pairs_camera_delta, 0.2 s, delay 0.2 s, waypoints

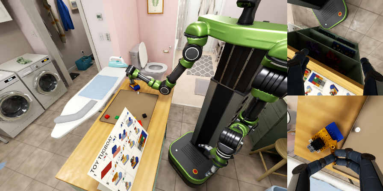R -122 -131 1364, 2 65 76, 18 75 -64, 0, tips 0 -9 130, 12 8 131, -12 8 131. L 345 363 738, -19 50 84, -4 85 -52, 126, tips 0 75 145, 12 -74 147, -12 -74 147. Base. Camera 880, -6 -76 -65

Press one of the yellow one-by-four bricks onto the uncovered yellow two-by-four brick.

R: position x=+19 y=-23 z=+24 rotation rx=-0.1 ry=-16.5 rz=-13.4 thumb thumb_x=+0 thumb_y=+11 thumb_z=-8 index index_x=+0 index_y=-6 index_z=-3 middle middle_x=+0 middle_y=-9 middle_z=-5 | L: position x=+0 y=+0 z=+0 rotation rx=-0.4 ry=-0.3 rz=-0.7 | base forward=+0 left=+0 turn_left=+0.0
